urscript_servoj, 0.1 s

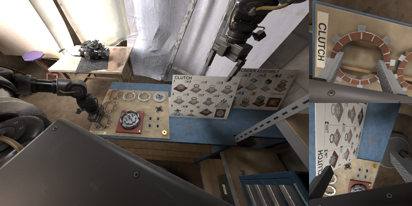R joints 134 -5 -139 73 -49 56 -145, 591 -66 402, 0 0 -100, -71 -70 0, 110. L joints 84 83 -120 121 -59 -18 53, 287 499 38, 0 0 -100, 94 34 0, 63. Torso joints 782. Base. Head 24 52. Camera 119 31 671, 56 25 -79, 41 -91 0
servoj([2.3420, -0.0958, -2.4298, 1.2803, -0.8533, 0.9845, -2.5222]) # right
rq_move(0) # right
servoj([1.4700, 1.4571, -2.0946, 2.1146, -1.0257, -0.3159, 0.9226]) # left
rq_move(108) # left
set_torso([0.782])
set_base([0.000, 0.000, 0.0000])
set_head([0.4183, 0.9072])

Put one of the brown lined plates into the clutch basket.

servoj([2.3425, -0.0946, -2.4291, 1.2822, -0.8533, 0.9832, -2.5218]) # right
servoj([1.5628, 1.5061, -2.0121, 2.2011, -1.2012, -0.2571, 0.9925]) # left
rq_move(104) # left
set_base([0.000, 0.000, 0.0002])
